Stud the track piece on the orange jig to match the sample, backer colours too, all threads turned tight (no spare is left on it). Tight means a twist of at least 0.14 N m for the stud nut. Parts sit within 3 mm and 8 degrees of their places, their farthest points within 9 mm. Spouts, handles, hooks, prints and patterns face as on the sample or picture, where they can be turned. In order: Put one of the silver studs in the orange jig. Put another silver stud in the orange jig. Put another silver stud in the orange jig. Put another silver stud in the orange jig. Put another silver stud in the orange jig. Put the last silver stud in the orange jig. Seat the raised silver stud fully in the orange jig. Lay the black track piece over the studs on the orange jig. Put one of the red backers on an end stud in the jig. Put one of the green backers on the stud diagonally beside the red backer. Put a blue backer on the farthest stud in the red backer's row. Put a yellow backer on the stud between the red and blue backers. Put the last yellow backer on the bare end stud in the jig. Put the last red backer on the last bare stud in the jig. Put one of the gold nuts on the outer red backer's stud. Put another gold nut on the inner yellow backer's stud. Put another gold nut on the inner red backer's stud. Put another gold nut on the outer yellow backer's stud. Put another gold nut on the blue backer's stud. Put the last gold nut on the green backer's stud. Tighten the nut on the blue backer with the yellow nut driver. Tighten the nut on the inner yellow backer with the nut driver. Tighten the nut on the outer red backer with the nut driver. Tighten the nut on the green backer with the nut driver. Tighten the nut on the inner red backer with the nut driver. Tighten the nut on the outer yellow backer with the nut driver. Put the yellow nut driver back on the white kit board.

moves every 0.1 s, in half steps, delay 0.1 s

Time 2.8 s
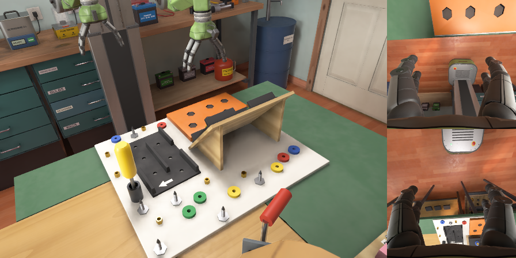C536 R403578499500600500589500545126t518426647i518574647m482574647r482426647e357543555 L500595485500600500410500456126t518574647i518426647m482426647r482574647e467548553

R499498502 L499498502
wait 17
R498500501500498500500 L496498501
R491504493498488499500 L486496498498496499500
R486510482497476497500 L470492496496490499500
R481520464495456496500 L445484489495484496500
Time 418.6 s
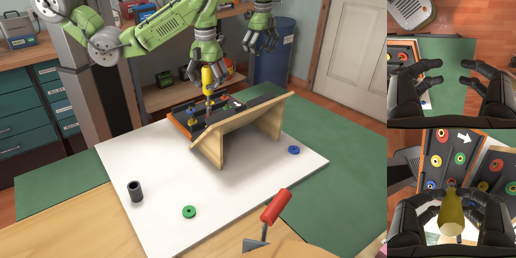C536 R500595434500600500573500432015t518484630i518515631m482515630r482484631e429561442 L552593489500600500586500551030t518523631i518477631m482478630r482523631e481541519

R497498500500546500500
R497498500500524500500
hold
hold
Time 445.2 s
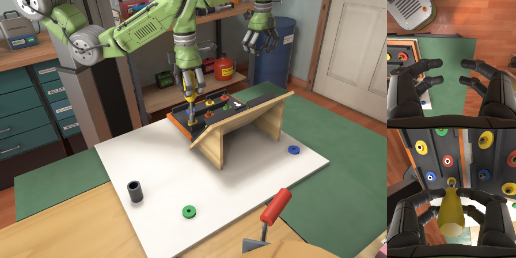C536 R486595426500600500537500407017t518483630i518516631m482515631r482485631e416559443 L552593489500600500586500551030t518523631i518477631m482478630r482523631e481541519

R498498501500470500500t500497500i500503500m500503500r500497500
R497500500500446500500t500497500i500504500m500504500r500497500e496486501 Le502502499
R497500500499422498500i500502500
R497498500499404498500r500497500
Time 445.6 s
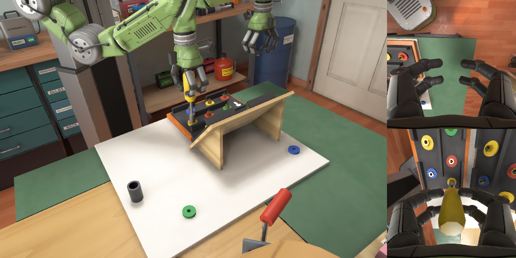C536 R486595426500600500557500418024t518480630i518520631m482519631r482482631e415557443 L552593489500600500586500551030t518523631i518477631m482478630r482523631e481542519

R497500503500392500500r500498500
R498500501500386500500
R498498501500386500500
R497498500500386500500
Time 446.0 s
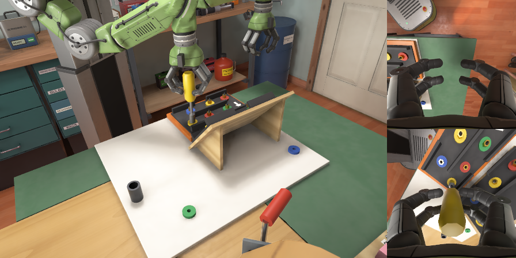C536 R486595426500600500598500479026t518479630i518521631m482521631r482479631e414554443 L552593489500600500586500551030t518523631i518477631m482478630r482523631e481542519

R497498500499386498500
R497498500499386498500
R498500501500386500500
R498500501500384500500
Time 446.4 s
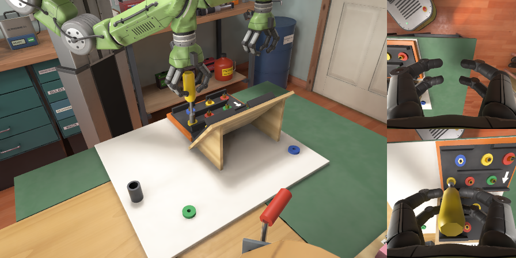C536 R486595426501600500581500558026t518478630i518521631m482521631r482479631e413551443 L552593489500600500586500551030t518523631i518477631m482478630r482523631e481542519

R498498501500386500500
R497498500500386500500
R497498500499386498500
R497500500499386498500
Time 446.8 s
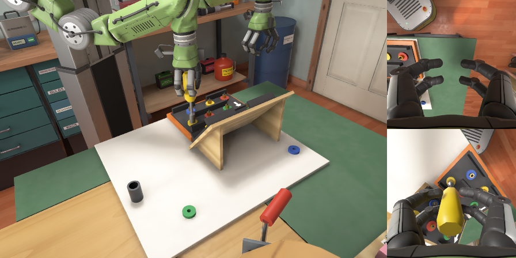C536 R486595426500600500511500599026t518479630i518521631m482521631r482479631e412547443 L552593489500600500586500551030t518523631i518477631m482478630r482523631e481542519

R498500501500386500500
R498498501500386500500
R498498501499384498500e500500500
R497498500499384498500
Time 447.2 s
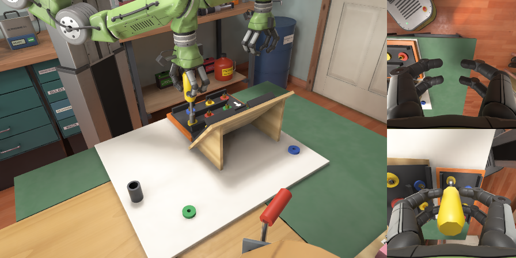C536 R486595426500600500434500575026t518479630i518521631m482521631r482479631e412543444 L552593489500600500586500551030t518523631i518477631m482478630r482523631e481542519

R497498500500386500500e502502499
R498498501500392500500e503504500 Le502498499
R498500501500402500500
R497498500500422500500
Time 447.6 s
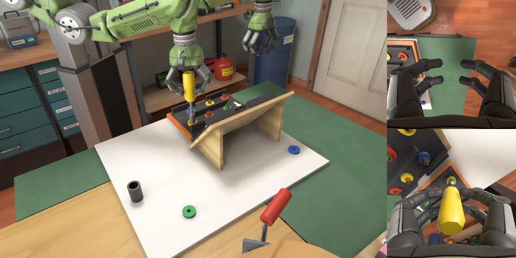C536 R486595426500600500400500503026t518479630i518521631m482521631r482479631e412544444 L552593489500600500586500551030t518523631i518477631m482478630r482523631e481542519

R497500500500444500500
R498500501500470500500
R498498501
hold
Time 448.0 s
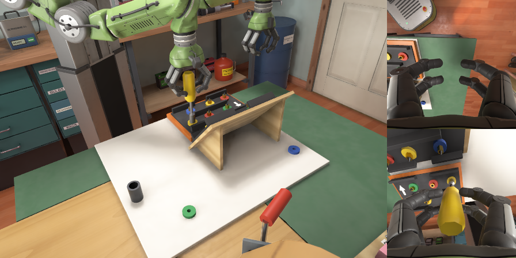C536 R486595426500600500408500461026t518479630i518521631m482521631r482479631e412542444 L552593489500600500586500551030t518523631i518477631m482478630r482523631e481542519

hold
R497500500t500504501i500497500m500497500r500503500
R497502500t500506501i500494500m500494500r500505500
Rt500505500r500505500
Rt500504500i500494500m500494500r500505500e500514500
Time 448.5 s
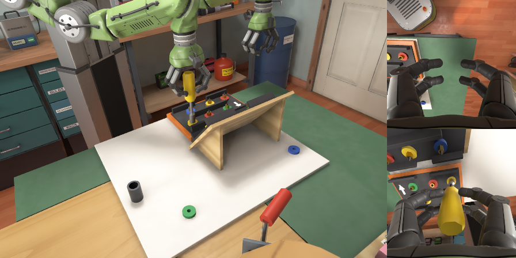C536 R486595426500600500408500461021t518482631i518519631m482518631r482481631e412542444 L552593489500600500586500551030t518523631i518477631m482478630r482523631e481542519

R498498501499510498500t500498499i500495499m500499499r500505499
R498500501500526500500t500501498i500495497m500495497r500505498
R498500501500548500500t500507494i500487492m500486491r500513492
R498500501500568500500t500513492i500479486m500479486r500521486
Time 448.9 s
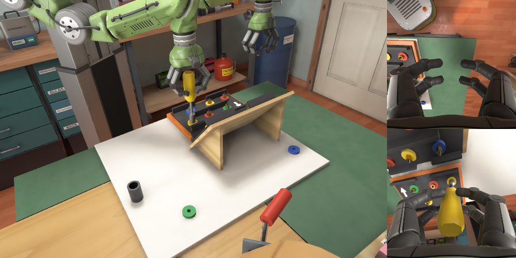C536 R486595426500600500405500469016t518483630i518515631m482515631r482484631e412544444 L552593489500600500586500551030t518523631i518477631m482478630r482523631e481542519

R498498501500588500500t500514492i500478485m500477485r500523485
R498498501500602500500
R497498500500608500500
R497498500500608500500
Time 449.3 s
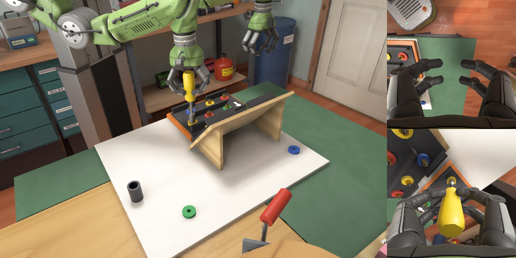C536 R486595426500600500404500528015t518483630i518515631m482515631r482484631e412547443 L552593489500600500586500551030t518523631i518477631m482478630r482523631e481542519

R498498501500608500500r500522485
R498498501500610500500
R498498501502610499500
R498498501502610499500
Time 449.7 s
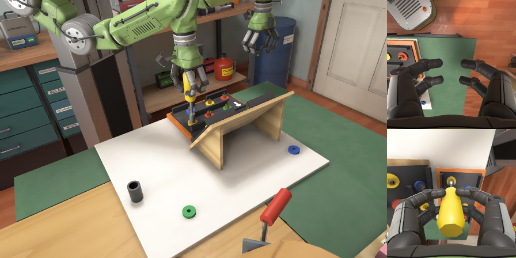C536 R486595426500600500452500588015t518484630i518515631m482515631r482484631e413552443 L552593489500600500586500551030t518523631i518477631m482478630r482523631e481542519

R498498501501608502500
R498498501501608502500e506506501
R498498501500610500500
R496498501500610500500e502502499
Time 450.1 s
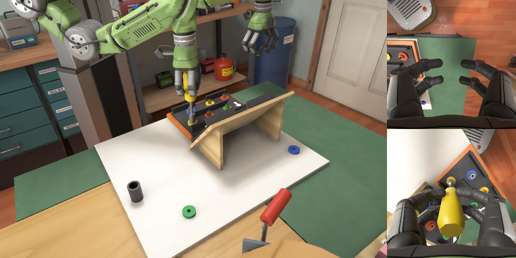C536 R486595426500600500529500596015t518484630i518515631m482515631r482484631e414555443 L552593489500600500586500551030t518523631i518477631m482478630r482523631e481542519

R497498503502608499500t501513492i500479485m500478485r500521486e502498499
R497498500502608499500
R497498500501610502500e504500499 Le502502499
R498498501501610502500t499511493m500480487r500521487e504498499
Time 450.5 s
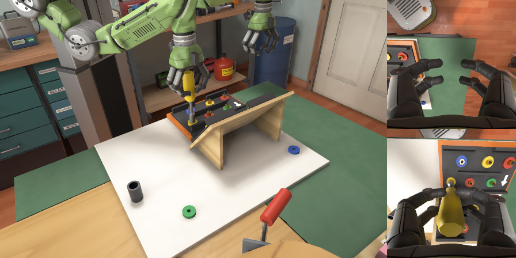C536 R486595426501600500589499546014t519485630i518515631m482514630r482484631e414556443 L552593489500600500586500551030t518523631i518477631m482478630r482523631e481542519

R498500501500608500500i500480486m500481487e502496499
R498498501500608500500t499510493m500482488r500520487
R497498500502610499500t499510493r500519488
R497498500502608499500t499509493i500481487m500483489
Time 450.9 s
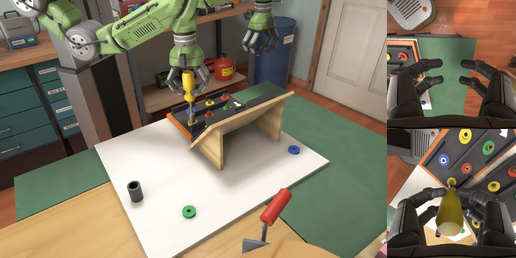C536 R486595426500600500595500470014t519485630i518515631m482514630r482484631e415556443 L552593489500600500586500551030t518523631i518477631m482478630r482523631e481542519

R498498501500598500500t499509494i500482488r500518489
R498500501500586500500m500484490
R498500501500566500500
R497498500500546500500t499508494
